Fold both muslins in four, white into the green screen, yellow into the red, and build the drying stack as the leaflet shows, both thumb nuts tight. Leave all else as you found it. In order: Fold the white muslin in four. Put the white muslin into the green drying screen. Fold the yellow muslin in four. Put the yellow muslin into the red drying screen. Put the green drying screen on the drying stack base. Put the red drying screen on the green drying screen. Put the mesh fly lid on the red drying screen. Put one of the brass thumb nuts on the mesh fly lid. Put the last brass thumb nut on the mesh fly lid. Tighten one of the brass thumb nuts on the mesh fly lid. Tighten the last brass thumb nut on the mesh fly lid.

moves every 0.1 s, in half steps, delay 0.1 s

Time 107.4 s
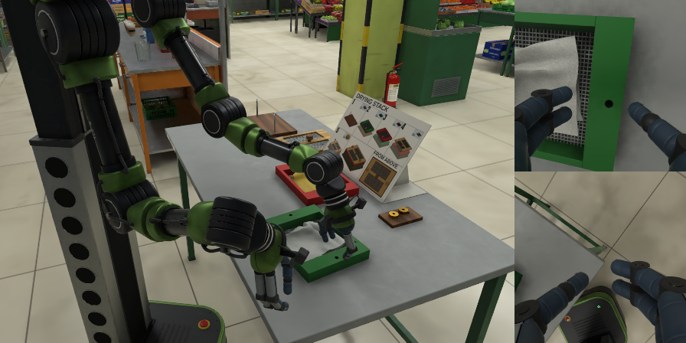C527 R507644396525597496453509412023t500480646i512519646m488519647e425617440 L548666464507597523546517413057t500538646i512463646m488463646e472596523

R497504503 L497504503
hold
L499500503
hold
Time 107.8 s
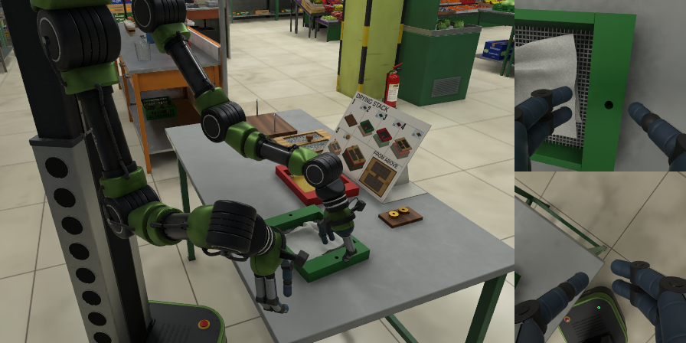C527 R507645397525597496453509412023t500480646i512519646m488519647e425620440 L548667464507597523546517413057t500538646i512463646m488463646e471599523

hold
L498504501
L495524498500502500500
L491546495500504500500
L491556495
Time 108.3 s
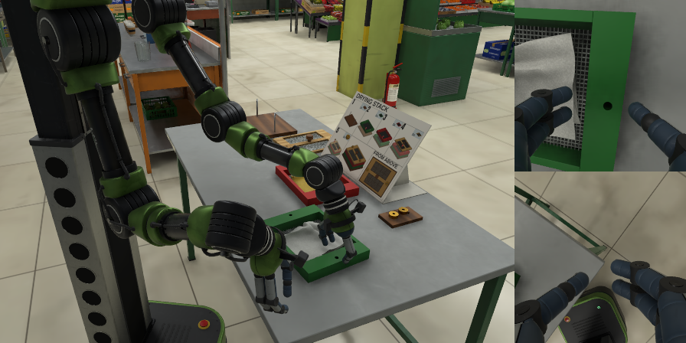C527 R507645397525597496453509412023t500480646i512519646m488519647e425620440 L548670463508597523546518413057t500538646i512463646m488463646e472599523

L494552496
L496536500
hold
hold
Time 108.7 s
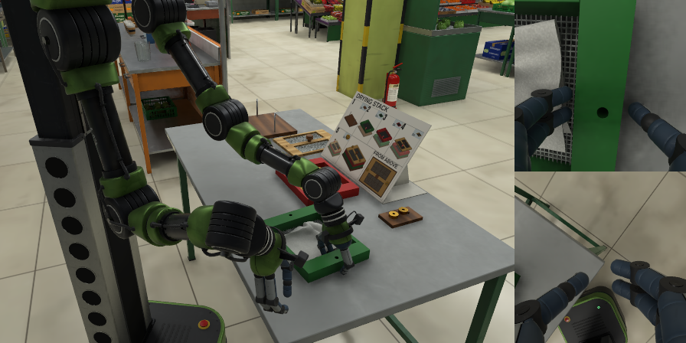C527 R507645397525597496453509412023t500480646i512519646m488519647e425620440 L548677462508597523545518412056t500537645i512463646m488463646e473597521

Lt500496500i500504500m500504500
Lt500488500i500512500m500512500
Li500512500
Lt500499500i500501500m500501500
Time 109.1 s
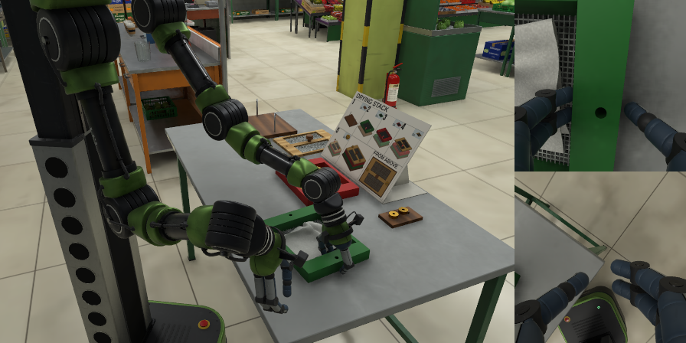C527 R507645397525597496453509412023t500480646i512519646m488519647e425620440 L548677462508597523545517412044t500531645i512469647m488469646e473597521

Lt500496499i500504499m500503499
Lt500485495i500512497m500511497
Lt500476491i500520494m500519494
Lm500518495
L497500503t500475491i500522494m500520494
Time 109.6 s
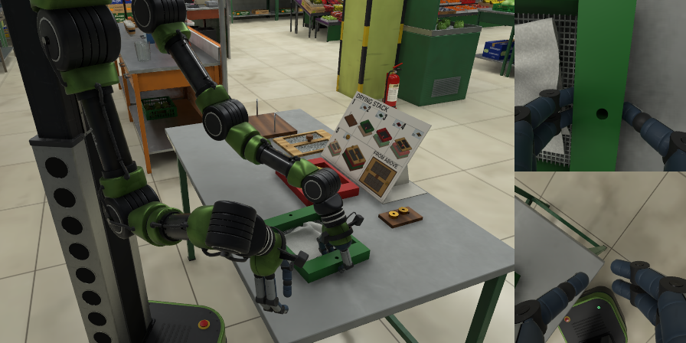C527 R507645397525597496453509412023t500480646i512519646m488519647e425620440 L548678462508597523545517412038t500527644i512471646m488472646e473597521

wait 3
L497490503
L497476503
L497444503
L499412507
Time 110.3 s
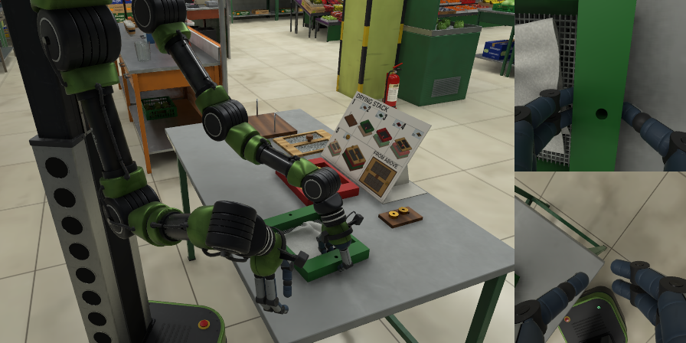C527 R507645397525597496453509412023t500480646i512519646m488519647e425620440 L547676463508597523545517412038t500527644i512471647m488472646e473597522

L495396528
L491396554t500478492i500524492m500522493
L487414584503502501500
L485434609
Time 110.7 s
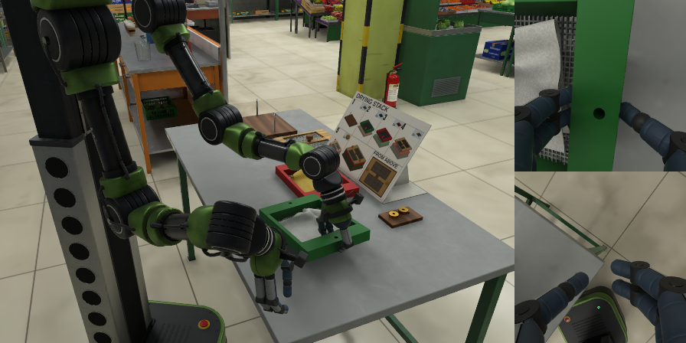C527 R507645397525597496453509412023t500480646i512519646m488519647e425620440 L547662467509597522545516412038t500526643i512470647m488471647e469602526

L484450626
L482456633505502502500
L481460635
R498498501 L481460635
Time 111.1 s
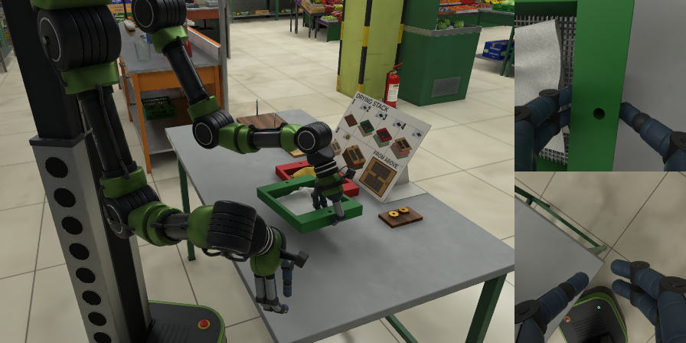C527 R507645397525597496453509412023t500480646i512519646m488519647e425620440 L545654486509597521544515411038t500526643i512470647m488471647e463610537

L481462635505502502500
L481462635
L481462635
L481462633504502505500t500479494m500523493
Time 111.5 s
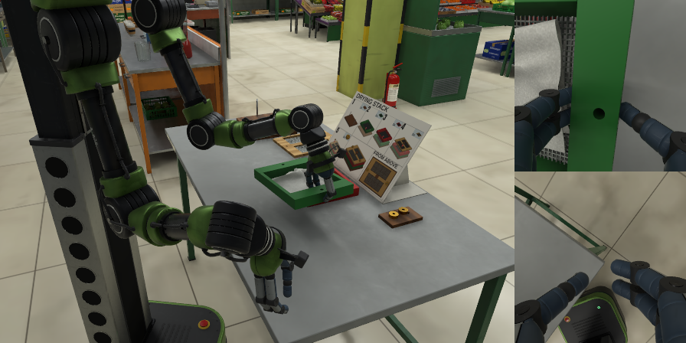C527 R507645396525597496453509412023t500480646i512519646m488519647e425620440 L542647509509597522543516411038t500526643i512470647m488471647e455616550

L481464635
L481466635505502502500
L481472635
L481478635506502499500
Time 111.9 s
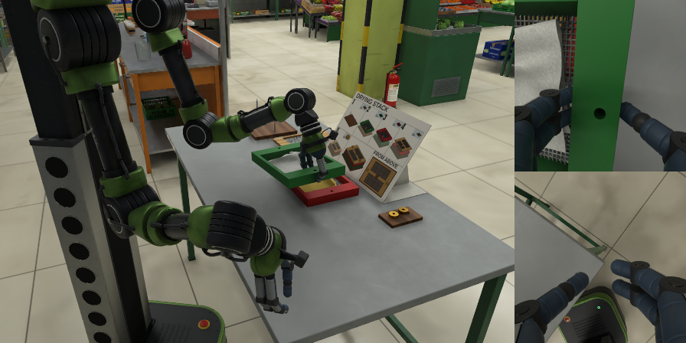C527 R507645397525597496453509412023t500480646i512519646m488519647e425620440 L539643527509597522542516411038t500526644i512470647m488471647e451618555

L480484636
L480490636506502499500
L480492638506502499500
L480494636508502499500
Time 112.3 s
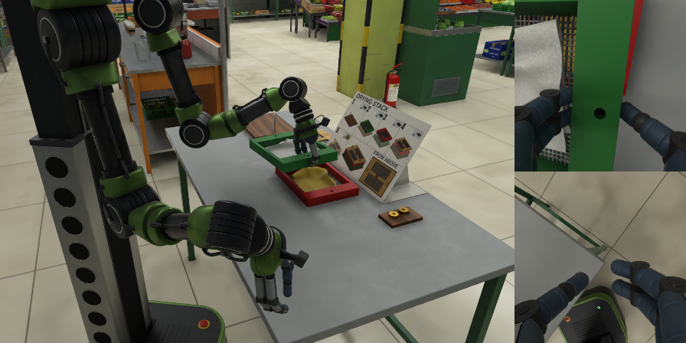C527 R507645397525597496453509412023t500480646i512519646m488519647e425620440 L537641551511597523541517410038t500527644i512470647m488471647e445620562

L480494636508502499500
R498498501 L480494636
L478494637506502499500
L480494636508502499500
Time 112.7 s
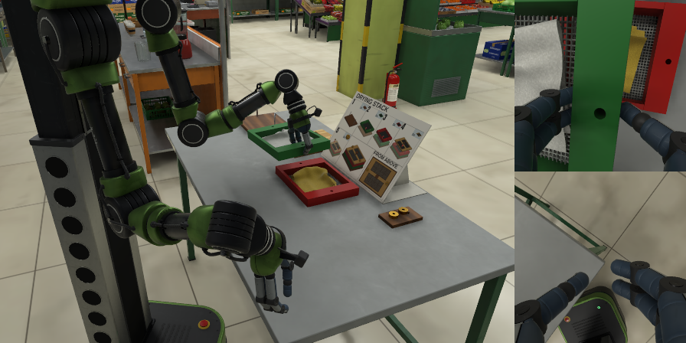C527 R507645397525597496453509412023t500480646i512519646m488519647e425620440 L534641570512596524540518410038t500527644i512470647m488471647e443621565

L480492636
L480494636507502497500
L480492636
L480494636
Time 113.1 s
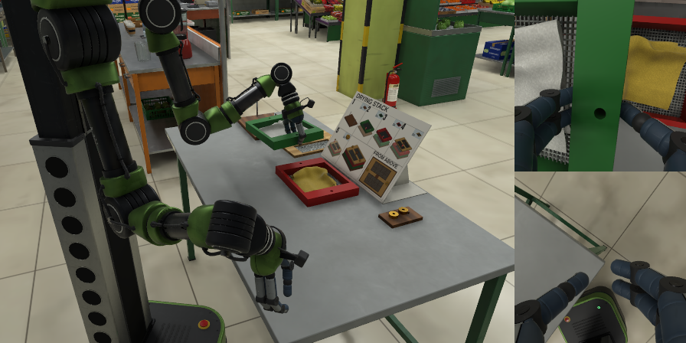C527 R507645397525597496453509412023t500480646i512519646m488519647e425620440 L531640591514596526539518410038t500527644i512471647m488471647e442621569

L480494636506502499500
L480494636508502499500
L480494636
L479494634
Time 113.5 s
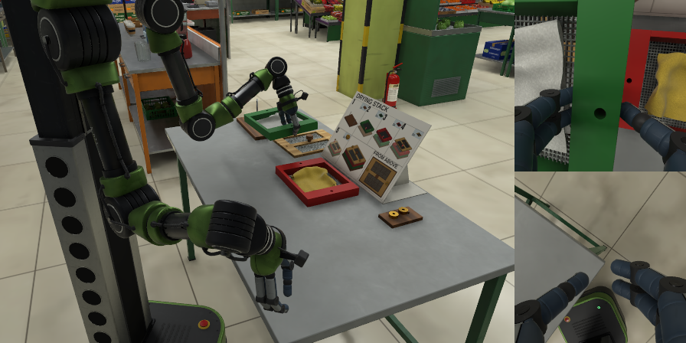C527 R507645397525597496453509412023t500480646i512519646m488519647e425620440 L529640613516595527539519410038t500527644i512471647m488471647e444620575

L479494634507500501500
L479494634507502501500
L479494634508502503500
L480494636
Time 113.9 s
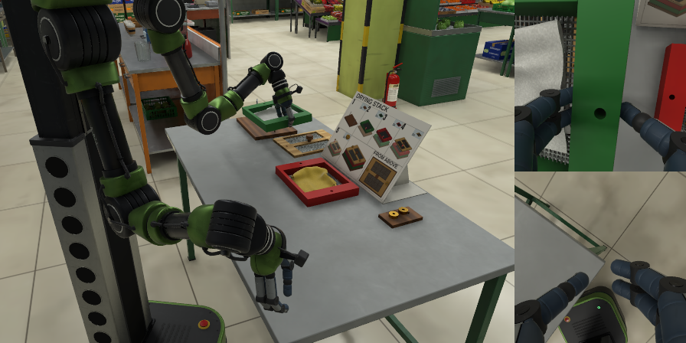C527 R507645397525597496453509412023t500480646i512519646m488519647e425620440 L526640637516595528538520410038t500527644i512471647m488471647e449617585

L480496636
L480496636508502503500
L481496633
L481496633
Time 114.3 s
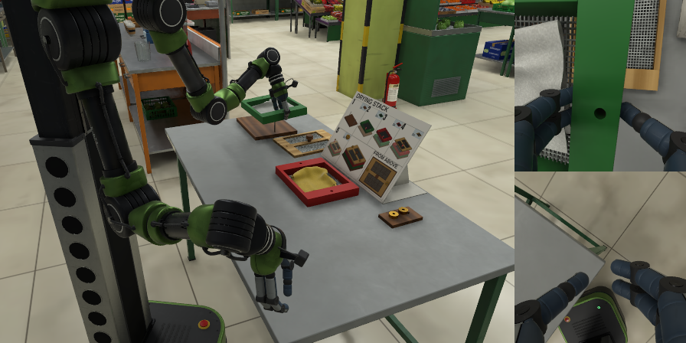C527 R507645397525597496453509412023t500480646i512519646m488519647e425620440 L523640658516594529537522410038t500527644i512471647m488471647e454612597

L481498629504502505500i500524491m500522492
L480500627501502506500
L481502625498502510500
L481504620498502510500
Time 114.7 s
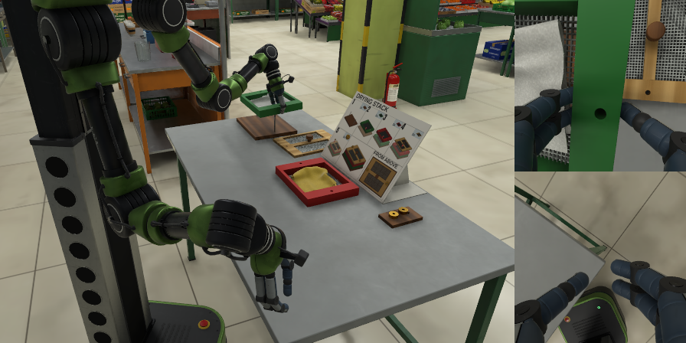C527 R507645397525597496453509412023t500480646i512519646m488519647e425620440 L521641676514595528535522409038t500527644i512471647m488472647e457606607

L484504608497500508500
L486502587499500507500
L490498555500500504500
hold
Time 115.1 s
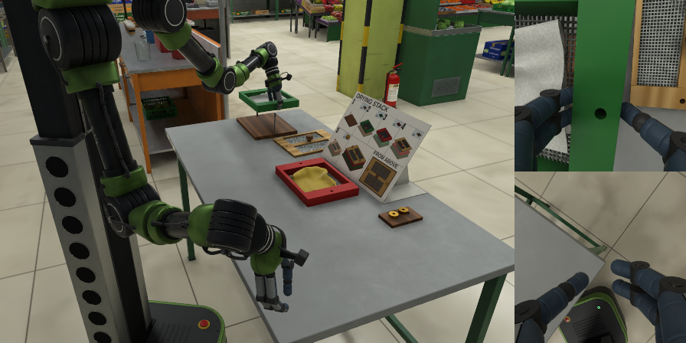C527 R507645397525597496453509412023t500480646i512519646m488519647e425620440 L519643694510596525534520408038t500527644i512471647m488472647e462592623

L495494509
hold
L497492499505500502500
L497494499
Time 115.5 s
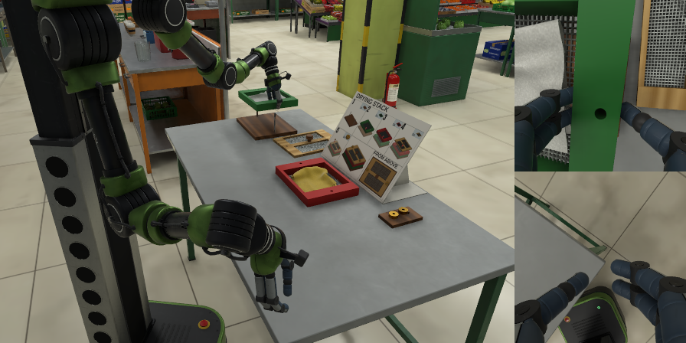C527 R507645397525597496453509412023t500480646i512519646m488519647e425620440 L518643696510597524534520408038t500527644i512471647m488472647e462591625

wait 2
L499494498504500500500
hold
L497496497t500479494
L494500496
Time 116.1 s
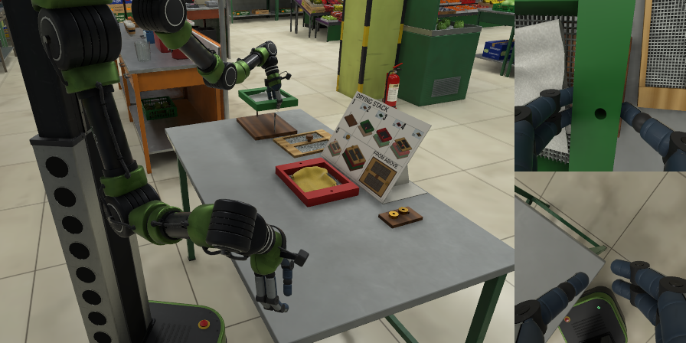C527 R507645397525597496453509412023t500480646i512519646m488519647e425620440 L518643696509596525534521408038t500527644i512471647m488472647e462591624

L494506496
L492508497503498501500
L494510496
L491510495
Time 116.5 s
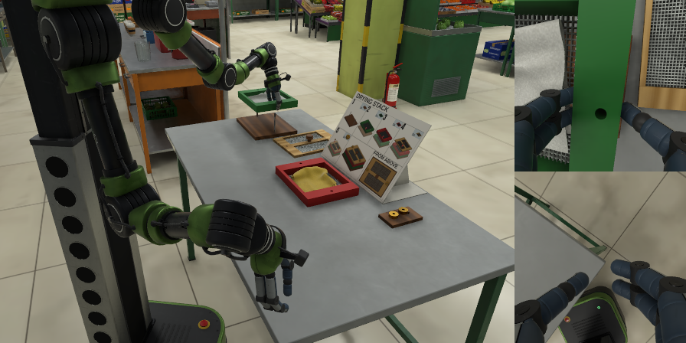C527 R507645397525597496453509412023t500480646i512519646m488519647e425620440 L518644696509596525534521408038t500527644i512471647m488472647e461592624

L493510494
L494510496
L497510497
L497510497
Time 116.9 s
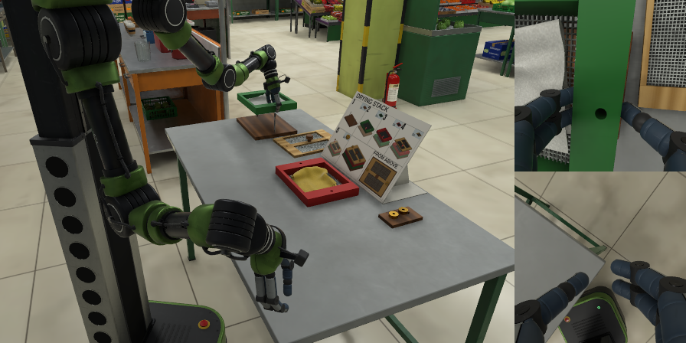C527 R507645397525597496453509412023t500480646i512519646m488519647e425620440 L517647695509596525535521408038t500527644i512471647m488472647e461593623

L497510497
L497510499
L497510499
L497510499
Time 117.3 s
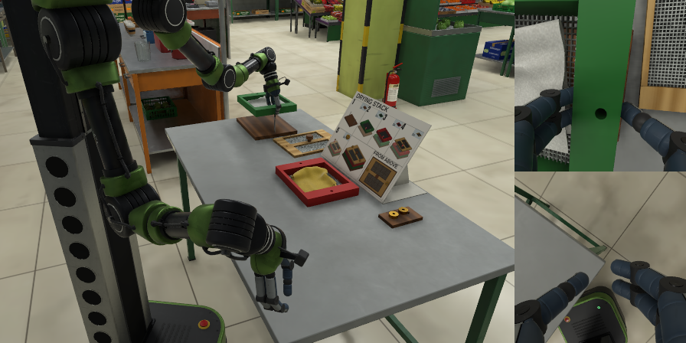C527 R507645397525597496453509412023t500480646i512519646m488519647e425620440 L517649695509596525535520408038t500527644i512471647m488472647e461593623

hold
hold
hold
hold
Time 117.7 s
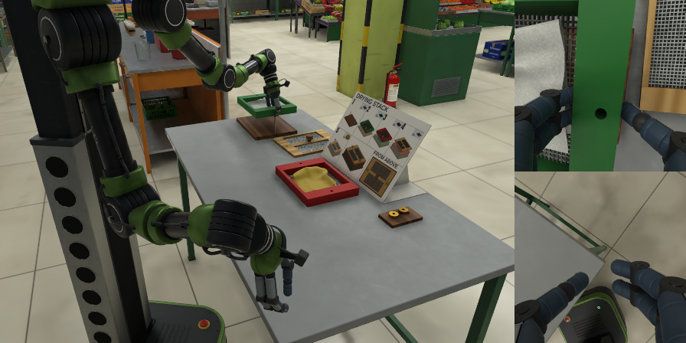C527 R507645397525597496453509412023t500480646i512519646m488519647e425620440 L517651695509596525535521408038t500527644i512471647m488472647e461593623

hold
hold
L498494496
L498494495
hold
L498494495
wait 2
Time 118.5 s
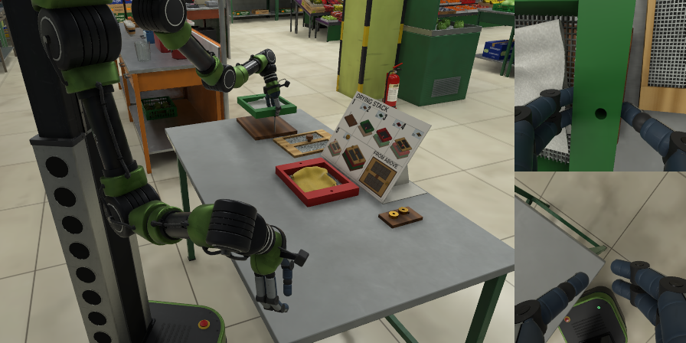C527 R507645397525597496453509412023t500480646i512519646m488519647e425620440 L517651695509596525535521408038t500527644i512471647m488472647e461593623

L497500499
L497506499
L497512499
L497514499
L497510499
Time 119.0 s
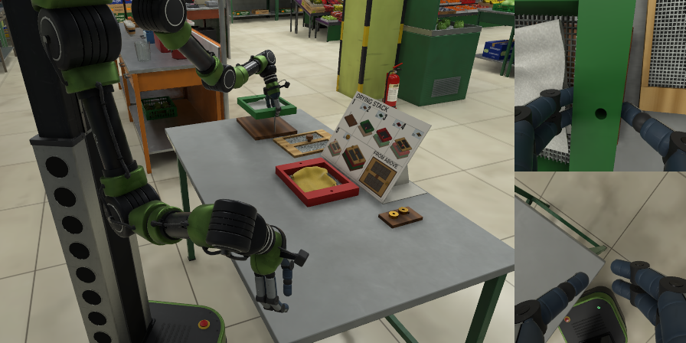C527 R507645397525597496453509412023t500480646i512519646m488519647e425620440 L517653695509596525535521408038t500527644i512471647m488472646e461593623

hold
hold
hold
hold
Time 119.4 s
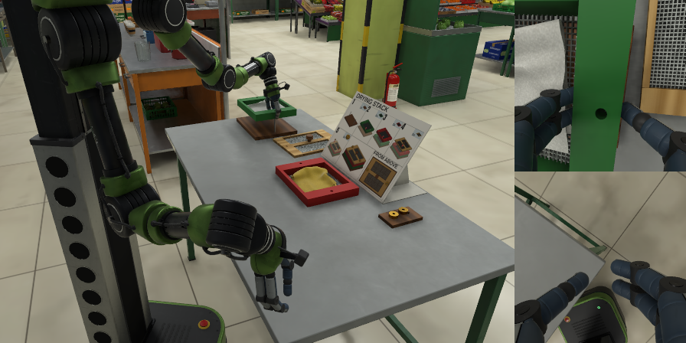C527 R507645397525597496453509412023t500480646i512519646m488519647e425620440 L517654695509596525535521408038t500527644i512471647m488472646e461593623

L499508498t500479495i500524491m500522492
L499520498
L499538498
L497548499
L497558497t500477493i500523491
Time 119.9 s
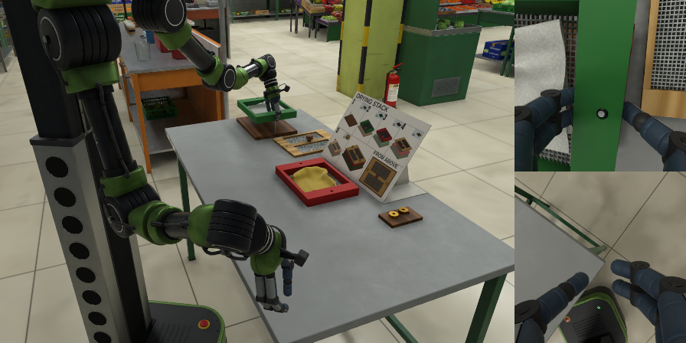C527 R507645397525597496453509412023t500480646i512519646m488519647e425620440 L517658695509596525535521408038t500528645i512472646m488473646e461592624

L497558497
L497554497
L499544498
L499532498
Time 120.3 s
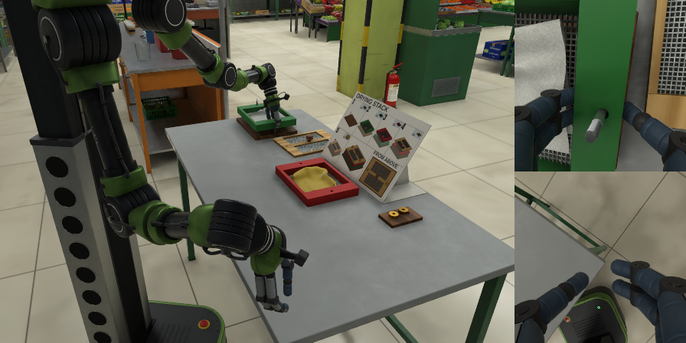C527 R507645397525597496453509412023t500480646i512519646m488519647e425620440 L517667695509596525535521408038t500528645i512472646m488473646e462591625

L499520498
hold
L498502496
hold
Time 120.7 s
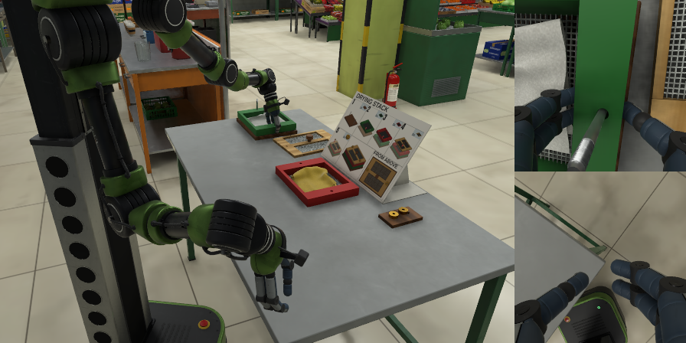C527 R507645397525597496453509412023t500480646i512519646m488519647e425620440 L517672695509596525535521408038t500528645i512472646m488473646e463589626

hold
hold
L499498498500500500500t500488497i500512496m500511497
Lt500501500i500501500m500501500
L499496498t500502500i500499500m500499500
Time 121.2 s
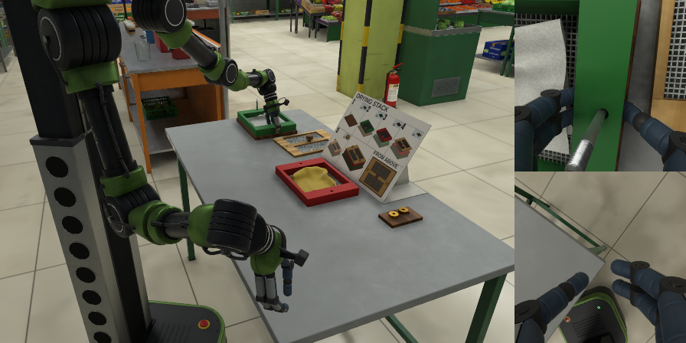C527 R507645397525597496453509412023t500480646i512519646m488519647e425620440 L517672695509596525535520408039t500528645i512472646m488472646e463588627

Lt500503500i500498500m500497500
Lt500503500i500497500m500497500
Lt500507500i500493500m500493500
hold
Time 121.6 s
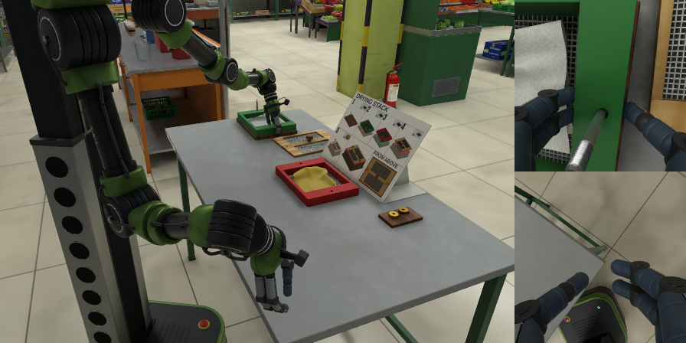C527 R507645397525597496453509412023t500480646i512519646m488519647e425620440 L517672695509596525535520408045t500532645i512469647m488470647e463588627

Lm500495500
hold
hold
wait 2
L497482499
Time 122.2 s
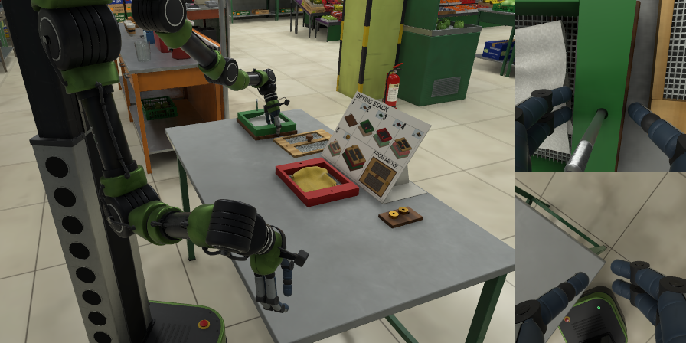C527 R507645397525597496453509412023t500480646i512519646m488519647e425620440 L517672695509596525535521408057t500537645i512463647m488464647e463588627

L497454499
L497422499
L497396499
L498382495
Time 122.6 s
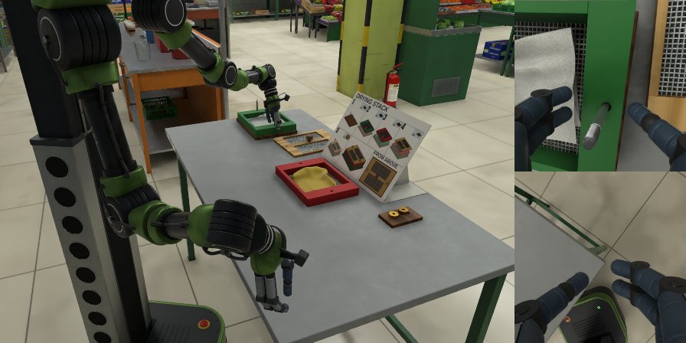C527 R507645397525597496453509412023t500480646i512519646m488519647e425620440 L517665695509596525535521408057t500538645i512463647m488464647e462590625

L498376490
L506400464
L519438424
L530476386
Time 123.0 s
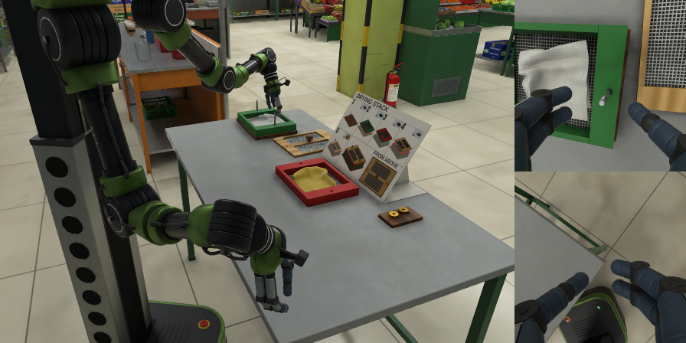C527 R507645397525597496453509412023t500480646i512519646m488519647e425620440 L518648693509596525535521409057t500538645i512463647m488464647e461594622

L537500363498500501500
L538510354
L539516351
L539518351497500499500
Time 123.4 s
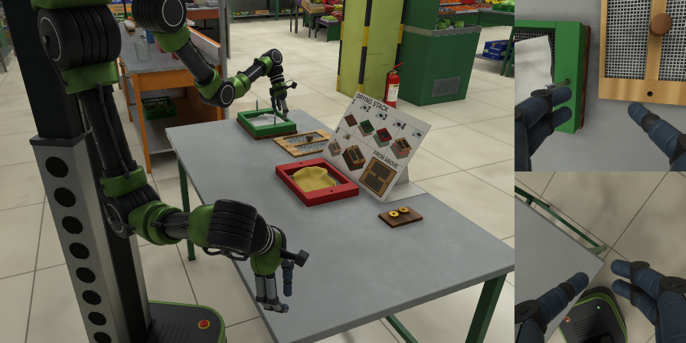C527 R507645397525597496453509412023t500480646i512519646m488519647e425620440 L524647672509596525535521408057t500538645i512463647m488464647e460603610

L540518353
L540518353
L538518354
L538518354
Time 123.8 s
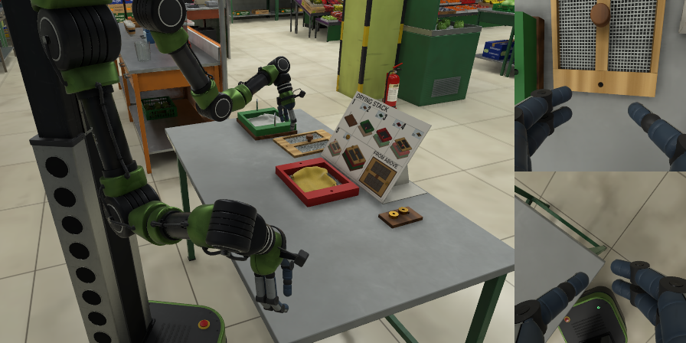C527 R507645397525597496453509412023t500480646i512519646m488519647e425620440 L530650649509597525535520408057t500538645i512463647m488464647e458611596

L540518353
L540518353497500499500
L540518353
L540518353
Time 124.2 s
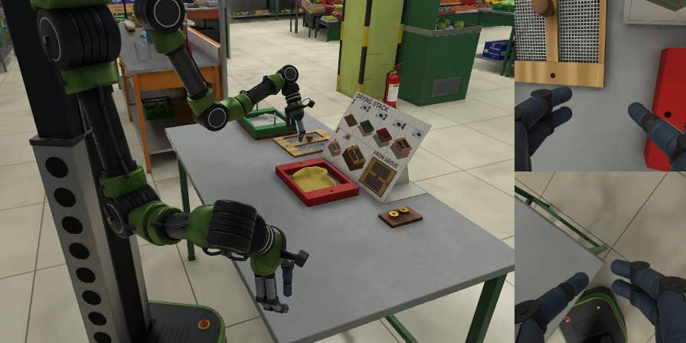C527 R507645397525597496453509412023t500480646i512519646m488519647e425620440 L538654623509597524535520408057t500538645i512463647m488464647e455616583

L538518354
L538518354
L539518356
L540516355497500497500
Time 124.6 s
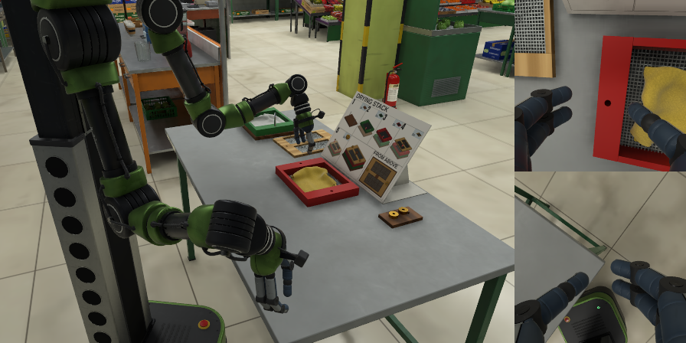C527 R507645397525597496453509412023t500480646i512519646m488519647e425620440 L544657601509597524535520408057t500538645i512463647m488464647e454618575

L540518353
L540518353
L539518356
L539520356
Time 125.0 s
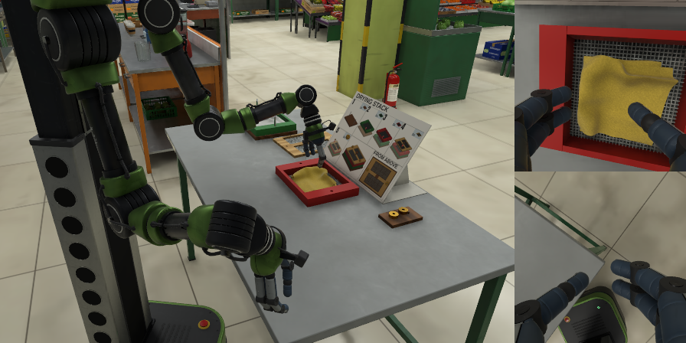C527 R507645397525597496453509412023t500480646i512519646m488519647e425620440 L551660578509597523535519408057t500538645i512463647m488464647e455618569

L539526356
L535532368
L530536386
L521532419
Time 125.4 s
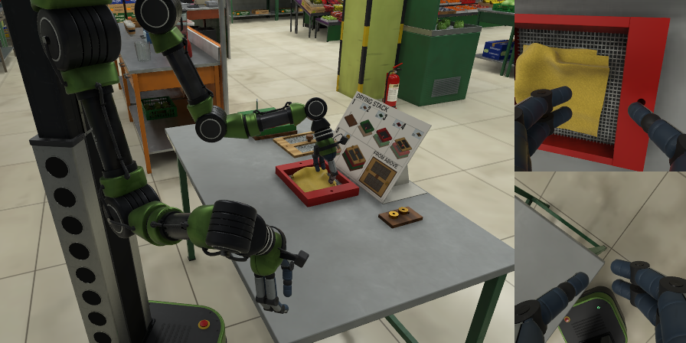C527 R507645397525597496453509412023t500480646i512519646m488519647e425620440 L556664559509597523535519408057t500538645i512463647m488464647e458617564

L511520451
hold
hold
hold
